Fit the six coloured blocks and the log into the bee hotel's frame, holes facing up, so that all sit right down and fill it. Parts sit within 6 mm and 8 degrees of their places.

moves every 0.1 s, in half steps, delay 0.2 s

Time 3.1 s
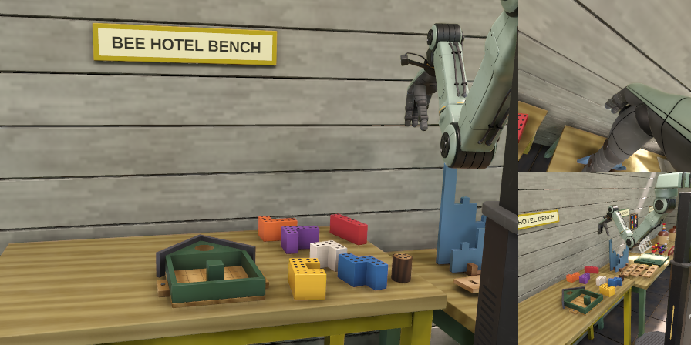C510 R613528623500600500502500600115t519487648i527625649m505626650r484626645e615533534

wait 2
Ri501500500m501500500r500488501
Ri502500500m502500500r500451492
Ri503500500m502500500r502429465
Rm502500500r503438437
Rr503470443
hold
Rr500500491
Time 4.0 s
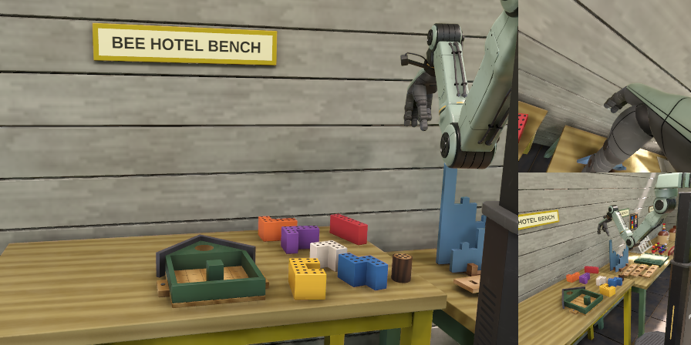C510 R613528623500600500502500600115t519487647i530625649m508626650r486550599e615533534

Rr500500498
B499500502
B495500508
B490500517
B485500525
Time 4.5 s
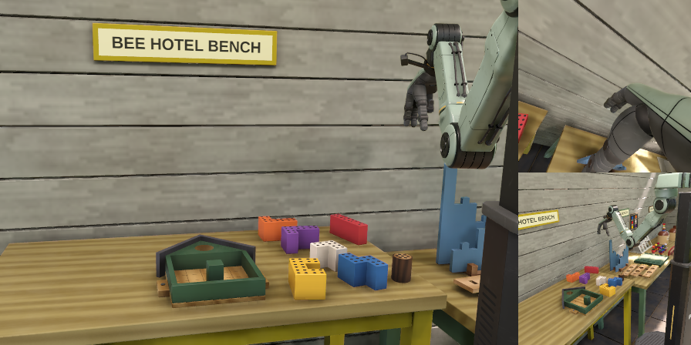C510 R613528623500600500502500600115t519487647i530625649m508626650r486549580e614533533

R497496494 B480499533
R497498496 B476499540
B472499545
R500500498 B469499549
R500498498 B466498555
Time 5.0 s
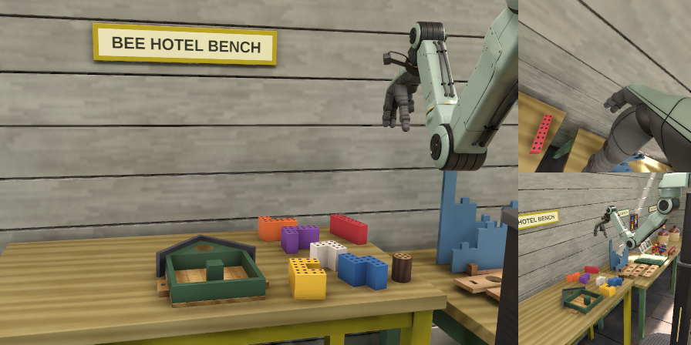C510 R591528611500600500490500599115t519487647i530625649m508626650r486549580e602533521

R500498498 B464498560
B462498562
B460498563
B460498565
B460497565
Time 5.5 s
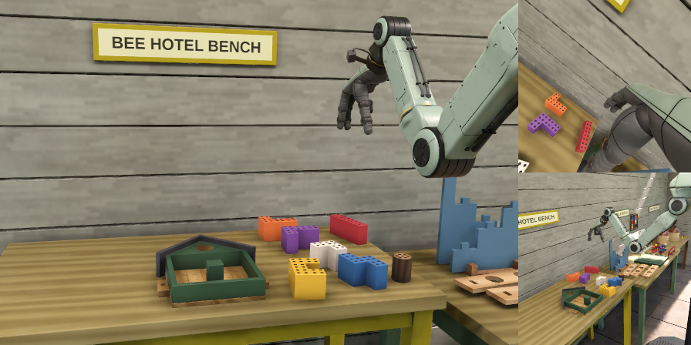C510 R556528583500600500468500595115t519487647i530625649m508626650r486549580e587533496

R500500500 B461497564
B463498559
B465498555
B467498554
R502500502 B470498549
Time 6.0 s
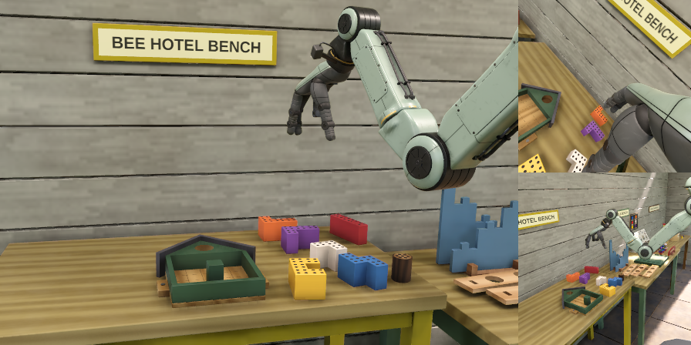C510 R526528543500600500446500584115t519487647i530625649m508626650r486549580e577533468

B474499541
B478499535
B482499529
R501502506 B486499522
B491499513
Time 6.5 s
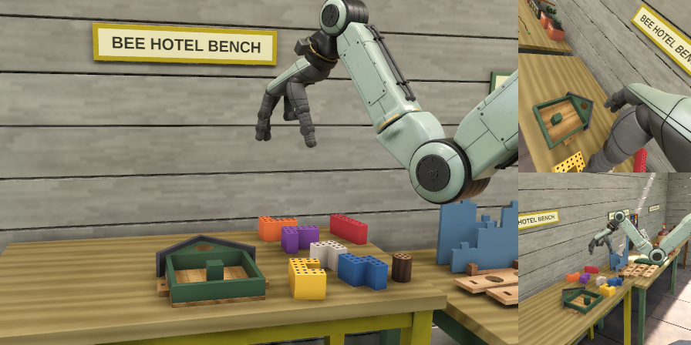C510 R511528512500600500432500573115t519487647i530625649m508626650r486549580e575533448

R501500504 B497499506
B504499505
B513500510
B523500518
B533500525
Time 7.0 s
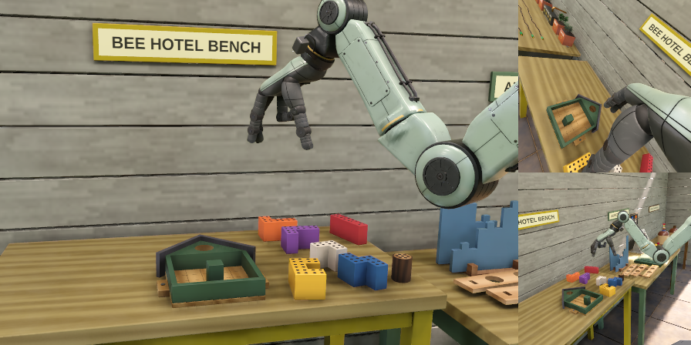C510 R509527507500600500429500571115t519487647i530625649m508626650r486549580e573533447

R494504499 B540501531
B546501537
B552502539
R498500500 B556502541
B558502542
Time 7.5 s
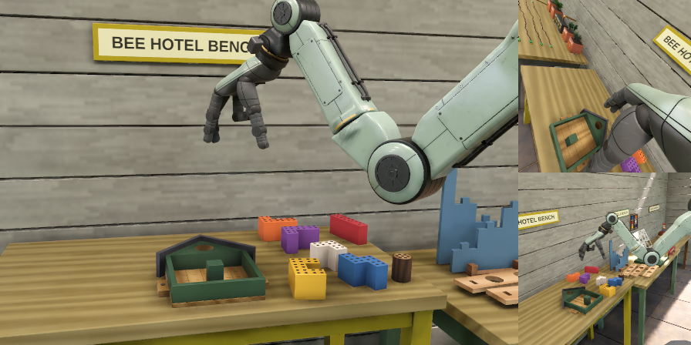C510 R481528508500600500423500563115t519487647i530625649m508626650r486549580e548533455

B558503542
B556503542
B553502537
B549502533
B543502531
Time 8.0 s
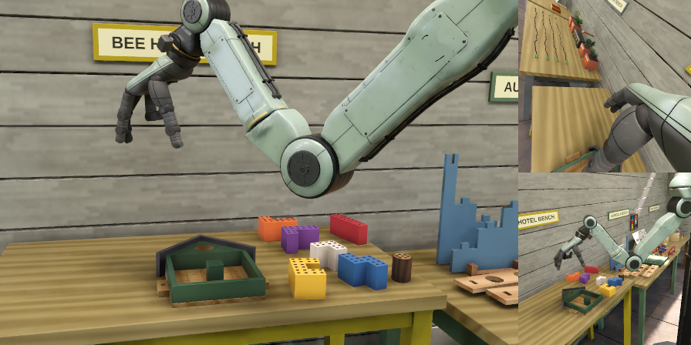C510 R438528503500600500414500550115t519487647i530625649m508626650r486549580e514533461

B536502525
B527501517
R506496501 B518501510
hold
hold
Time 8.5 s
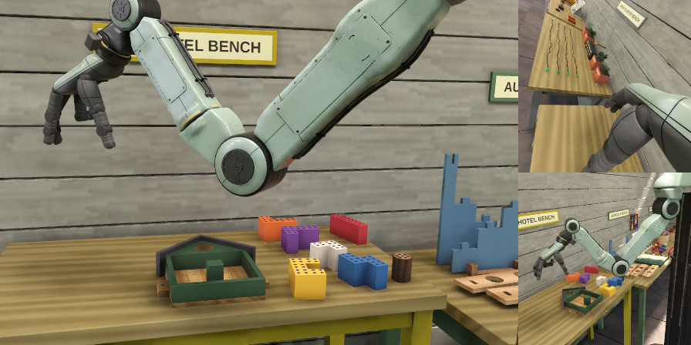C510 R412528496501600500409501541115t519487647i530625649m508626650r486549580e494533462

hold
R502498498
hold
hold
hold
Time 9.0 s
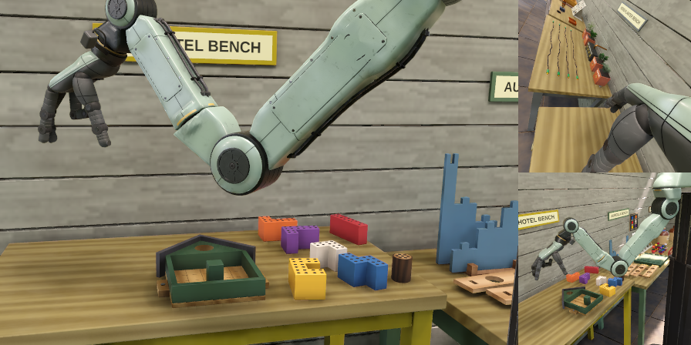C510 R412527496500600500409500541115t519487647i530625649m508626650r486549580e494533462

hold
hold
R500502500
Re506496497
Re509490496
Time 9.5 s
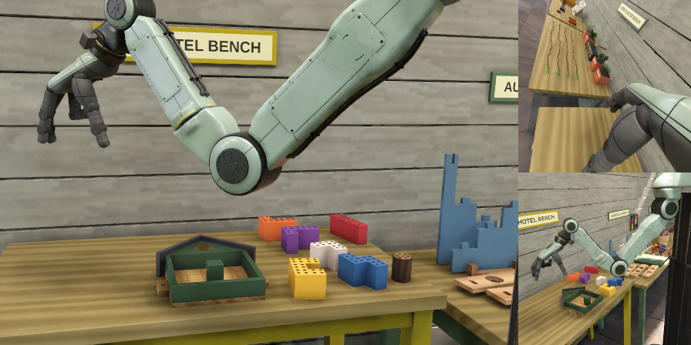C510 R412528496500600500409500541115t519487647i530625649m508626650r486549580e494533462

Re513486493
Re517484493
Re518482490
Re518480490
Re518478490
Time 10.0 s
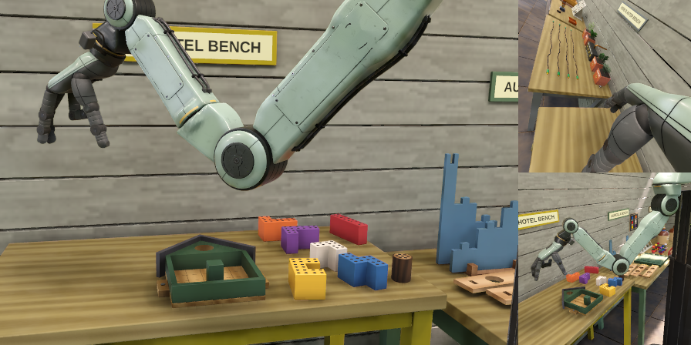C510 R412528496500600500409500541115t519487647i530625649m508626650r486549580e498529461

Re518478490
Re515480493
Re513484493
R500498500e509488496
Re506492497
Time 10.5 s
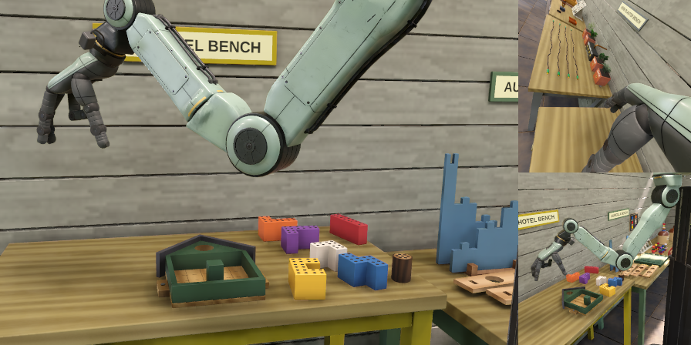C510 R412528496500600500409500541115t519487647i530625649m508626650r486549580e502523458

hold
hold
hold
R504500501i500498501
R523510506498504500500t500501500i500497501
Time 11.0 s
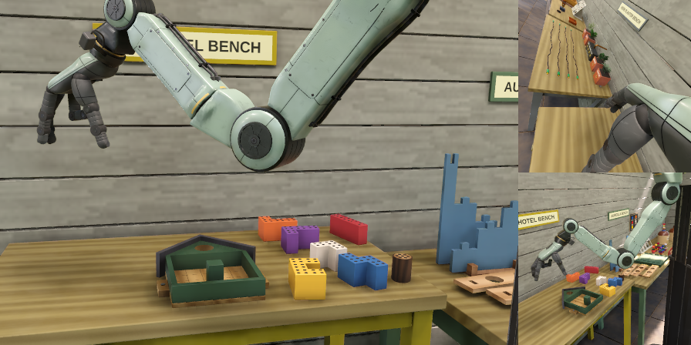C510 R412528496500600500409500541115t519487647i530625649m508626650r486549580e503522458

R547522511496508501500t500505501i500495501m500497500r500500499
R572532517496512503500t500501500i500499500m500499500
R592538521494514503500t500501501m500497500
R598542522493516503500m500499500
R596544522493518503500
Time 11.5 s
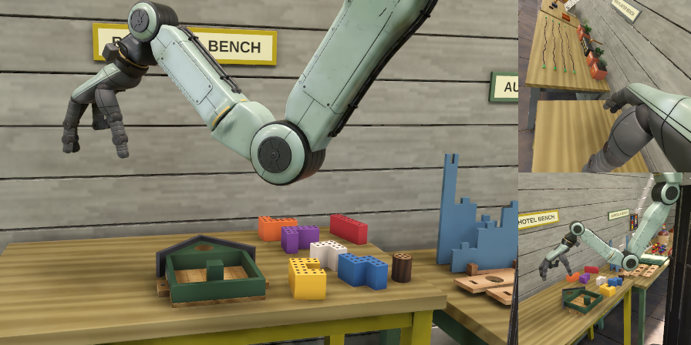C510 R427535500498600497413500549115t519489648i530622650m508624650r486549579e516529456

R596544522493518503500
R596544522493520503500
R596546522493522503500
R596548522493522505500
R596548522493522505500
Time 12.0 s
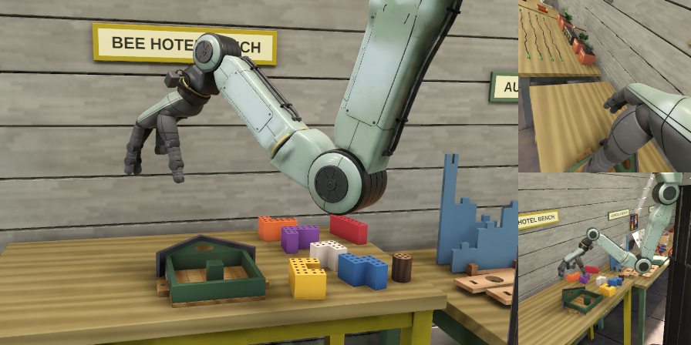C510 R454547505491599491424500565114t520490648i530622650m508623650r486549579e539538448

R594546521491524506500
R596548520491526508500
R596550522493528507500
R594550521494528509500
R593550519494528509500
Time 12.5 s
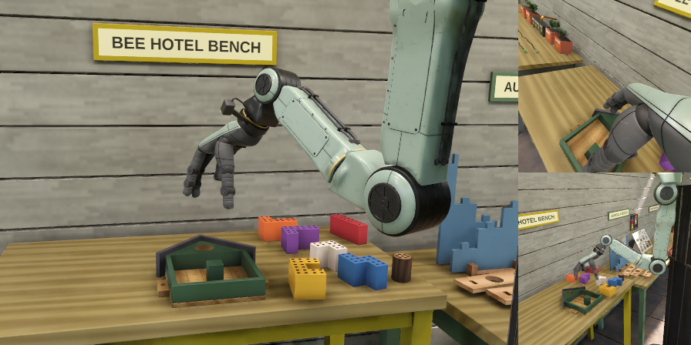C510 R480560511481597486441500581114t520490648i530622650m508623650r486549579e556541432

R596554520494530509500
R594554521494532511500
R593556519496532511500
R591558519496532511500
R589560517496532513500
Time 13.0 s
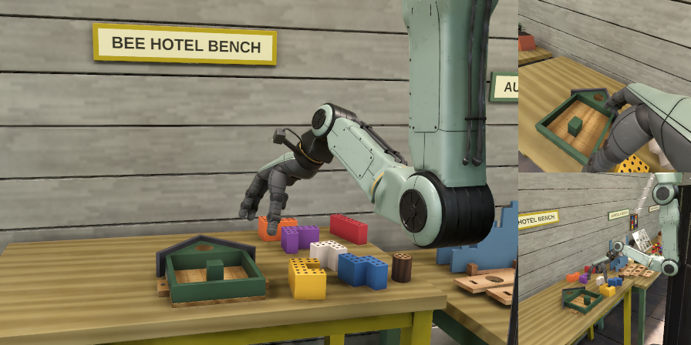C510 R506575517465593488467500594114t520490648i530622650m508623650r486549579e561539415

R585560516498532513500
R564552514500526508500
R542542508499516504500
R521524504500508500500
hold
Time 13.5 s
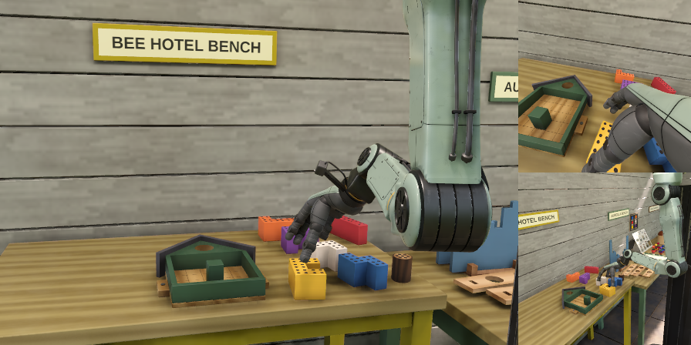C510 R525589521453588496492500600114t520490648i530622650m508623650r486549579e556538407

hold
hold
R500524502
R503546504t500503500i500498500m500498500
R502544502t500506500i500494500m500495500
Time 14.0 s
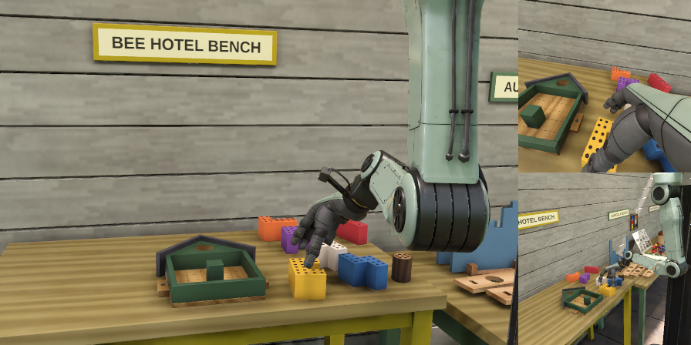C510 R526592521453588497493500600114t520490648i530622650m508623650r486549579e556538407

R500532502t500506500
R500520500t500505500i500495500m500495500
Rt500505500i500495500m500495500
R500502500t500506500i500495500m500495500
Rt500501500i501500500m500495500
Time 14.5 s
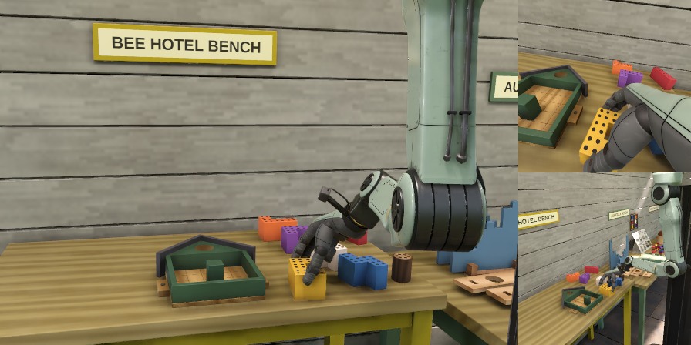C510 R526600521453588496493500600099t520497649i530615650m508617650r486549579e555538408

Rt500506501i500497501m500498500
Rt500518501i500491501m500493500r500500498
R500496500t501531501i499485502m500488500r500500496
R496474499500496498500t501534500i499483501m500485500
R490448500500488500500i499483501m500484499r500500497
R479436498500478500500t502532499i499482501r500500497
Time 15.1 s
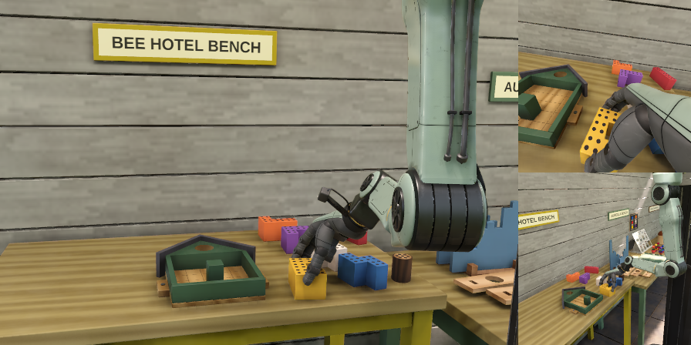C510 R526598521454589496492500600095t519500649i531614650m508614650r486549576e556538408

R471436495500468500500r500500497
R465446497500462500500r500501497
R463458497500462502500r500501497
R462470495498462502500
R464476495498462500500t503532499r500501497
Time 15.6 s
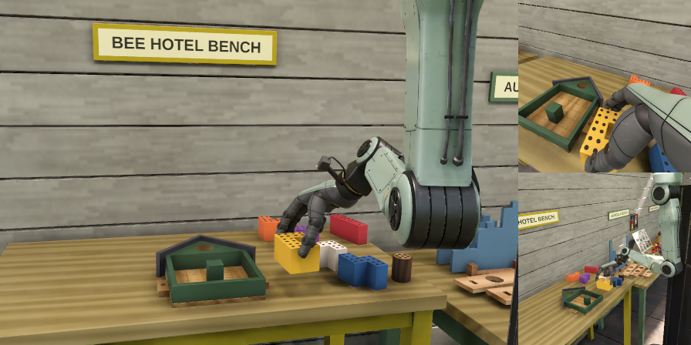C510 R518583520457589483463500593094t519500649i531613650m508614650r486549572e556540417

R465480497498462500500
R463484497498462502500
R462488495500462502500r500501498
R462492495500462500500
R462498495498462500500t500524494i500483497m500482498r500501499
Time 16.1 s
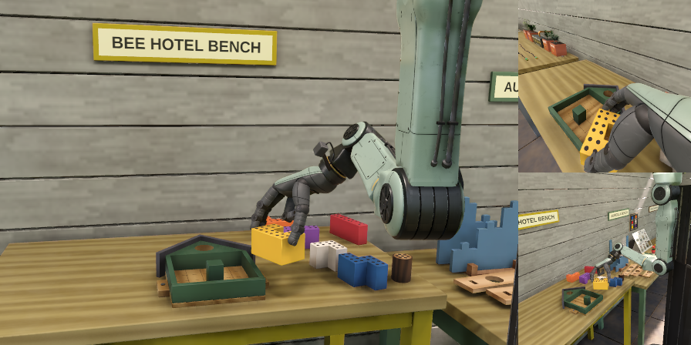C510 R508578518466589469432500573059t521522649i530599651m508603649r486551568e557541431

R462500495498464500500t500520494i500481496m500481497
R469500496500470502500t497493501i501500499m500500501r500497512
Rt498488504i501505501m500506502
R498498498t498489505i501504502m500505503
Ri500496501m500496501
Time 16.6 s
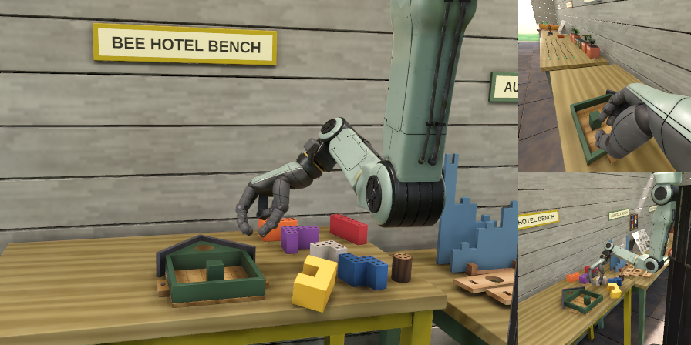C510 R500578516476589460414500551037t520534647i531589649m508592649r486548576e555540443

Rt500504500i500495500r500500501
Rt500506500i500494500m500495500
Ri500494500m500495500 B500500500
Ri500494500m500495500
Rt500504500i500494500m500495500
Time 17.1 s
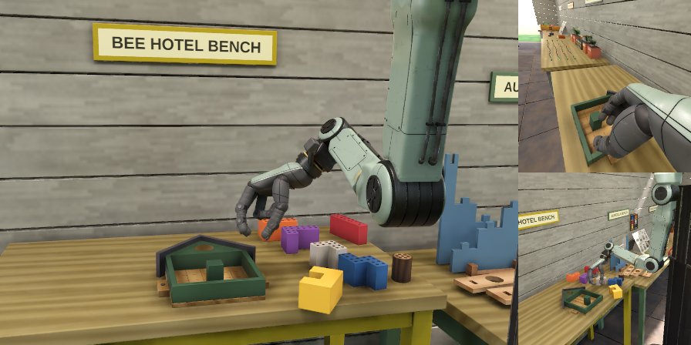C510 R500577516476589460414500552028t520537649i531582650m508586650r486548580e555540443

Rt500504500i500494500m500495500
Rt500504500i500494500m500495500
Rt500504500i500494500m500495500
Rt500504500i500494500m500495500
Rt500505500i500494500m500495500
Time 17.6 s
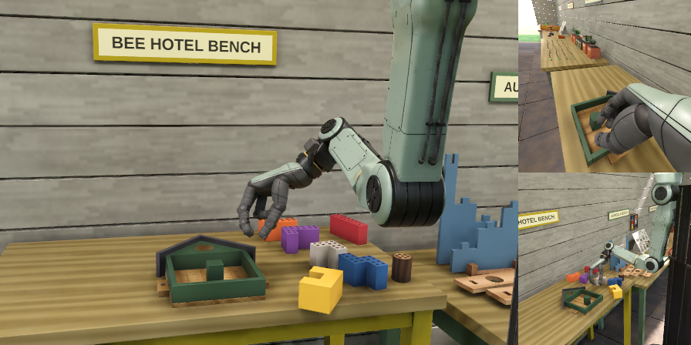C510 R500577516476589460415500552015t520542649i531573650m508578650r486548580e555540443

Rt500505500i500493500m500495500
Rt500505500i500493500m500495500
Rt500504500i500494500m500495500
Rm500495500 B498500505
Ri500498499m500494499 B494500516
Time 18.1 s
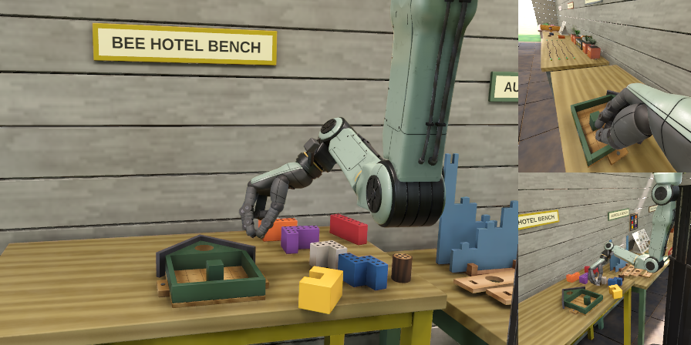C510 R500577516476589460415500552000t520549649i531564651m508571650r486548580e555540443

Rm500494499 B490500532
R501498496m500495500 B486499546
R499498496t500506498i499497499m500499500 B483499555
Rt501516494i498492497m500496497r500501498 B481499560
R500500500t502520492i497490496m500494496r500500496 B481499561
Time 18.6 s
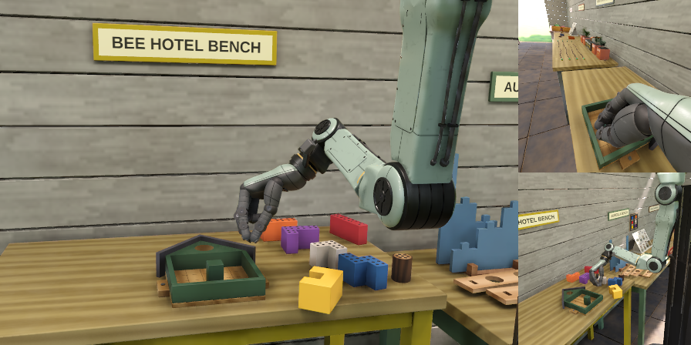C510 R495577504480589458409500542000t520550649i531562650m508563650r486548580e559540438

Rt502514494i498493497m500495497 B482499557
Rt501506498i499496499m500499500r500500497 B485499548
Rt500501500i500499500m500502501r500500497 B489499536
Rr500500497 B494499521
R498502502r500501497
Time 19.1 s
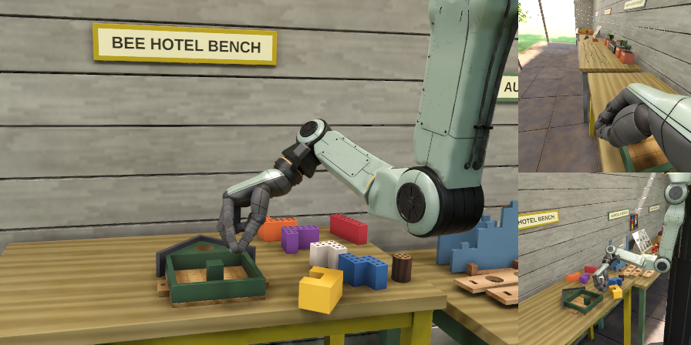C510 R491577486488589455403500525000t519552648i531562650m508564649r486549575e564540432

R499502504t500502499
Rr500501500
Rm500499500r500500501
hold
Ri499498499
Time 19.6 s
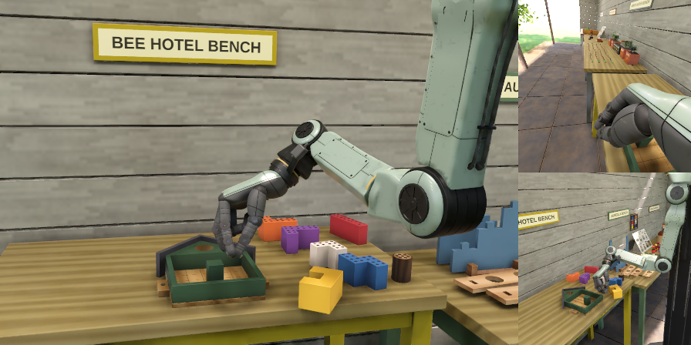C510 R490578485489589455403500524000t519552648i531562650m508565649r486550572e565540432

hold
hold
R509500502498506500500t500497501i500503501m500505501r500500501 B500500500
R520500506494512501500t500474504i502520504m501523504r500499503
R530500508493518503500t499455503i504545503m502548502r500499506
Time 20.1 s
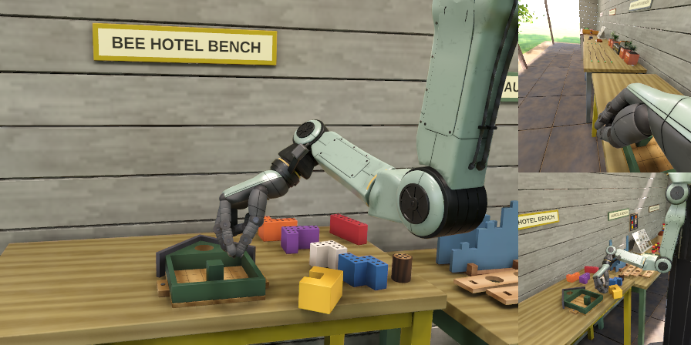C510 R491578485488588455403500526000t519551648i531563650m508565650r486549573e565540431

R538502509491522504500t501446500i500554499m500549500r500499506
R541502510491526504500t501460497i499540497
R541502510491526504500t501477496i497521496m498517497
R541504510491526504500i498507498m499507498
R541504510491526504500
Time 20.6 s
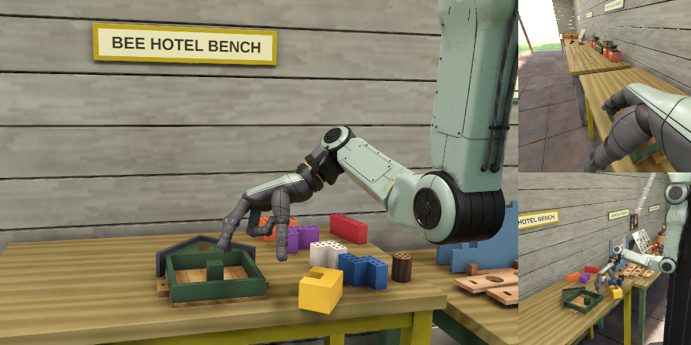C510 R500578488474583451411499546108t520493649i532621651m508620651r486548580e569541424

R543502510491526506500
R543504510491526506500
R541504510491526506500
R539504511491526506500
R538506509491526508500
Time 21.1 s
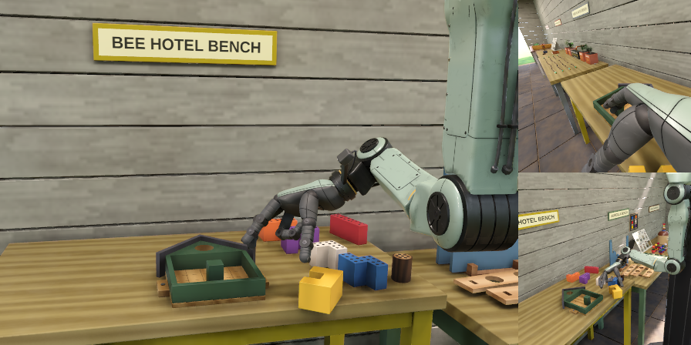C510 R511578491456577453426499568115t519489648i531623650m508623650r486548580e570541415

R538506509493526507500
R540506507493524507500
R540504507493524507500
R538506507493526507500
R536508509494526509500
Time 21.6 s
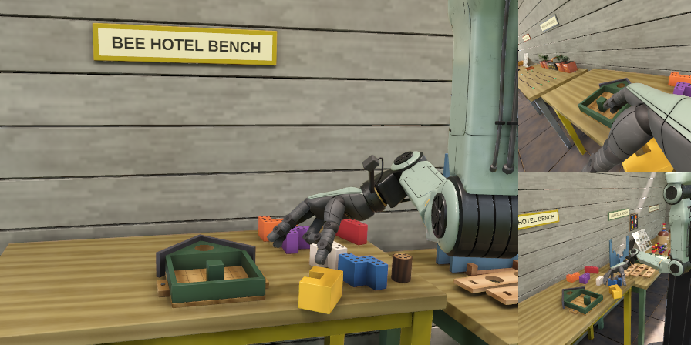C510 R522579494439569461445500584115t519489648i531623650m508623650r486548580e568540407

R536510507496526509500
R536508507496526509500
R536508505496526509500
R536510505496526511500
R534512506498526511500
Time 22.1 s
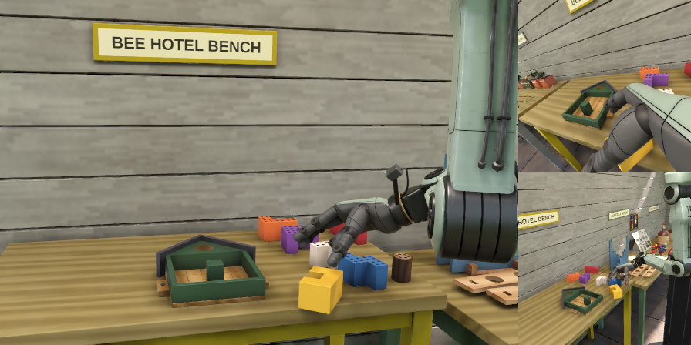C510 R532581497425561475469500595115t519489648i531623650m508623650r486548580e563539401

R534512506498526511500
R531512504498526511500
R529512505498526511500
R529514505498526511500
R529516503500526510500
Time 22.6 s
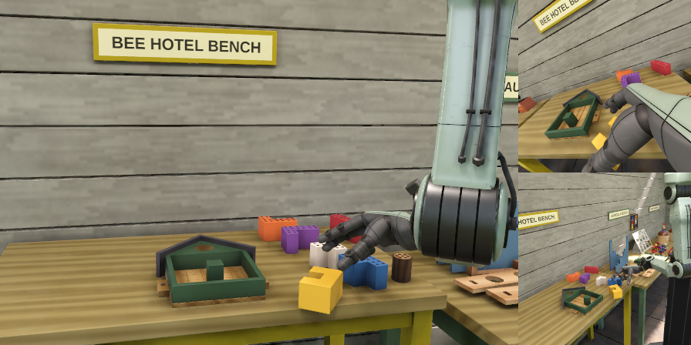C510 R541584499414552495494500600115t519489648i531623650m508623650r486548580e557537397

R525518503500526510500
R523522504500526510500
R521524502502528510500
R516528501502528510500
R510532498502524510500
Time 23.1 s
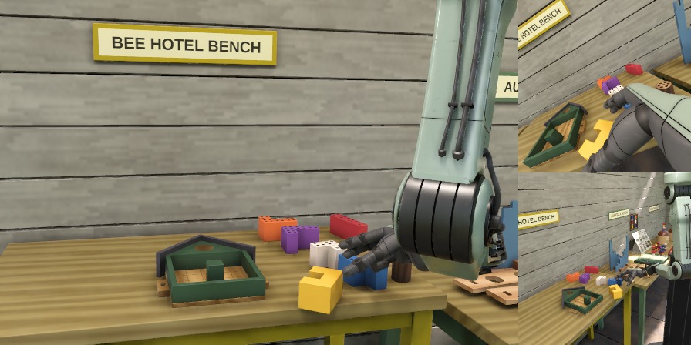C510 R548589501411542518520500598115t519489648i531623650m508623650r486548580e551535394

R504536497504522509500
R497536496503518506500
R493530495501512504500
R495518497500506502500
hold
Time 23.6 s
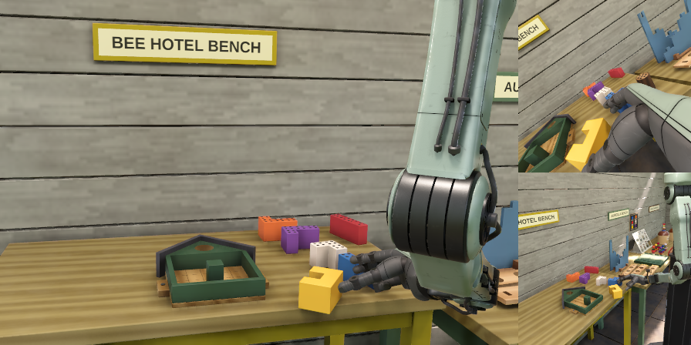C510 R548597501413534536538500593115t519489648i531623650m508623650r486548580e550534391

hold
hold
R485514507
R472526514
R468526514
R472520512t500504500i500499500m500498500
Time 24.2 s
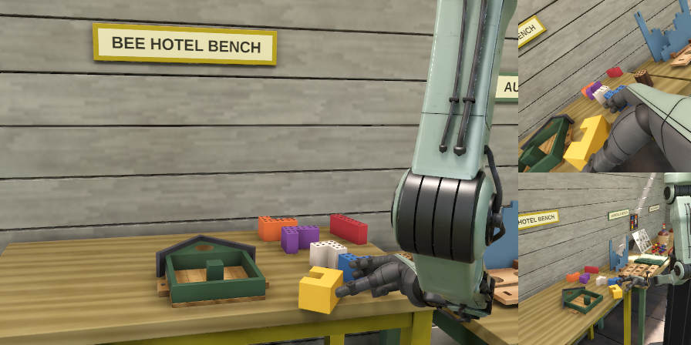C510 R546600502413534536538500592115t519489648i531623650m508623650r486548580e554535391

R481512508t500507500i500496500m500495500
R491506504i500496500m500495500
R496502501t500503500i500504499m500495500
Rt500501500m500495500
Rt499501501m500495500
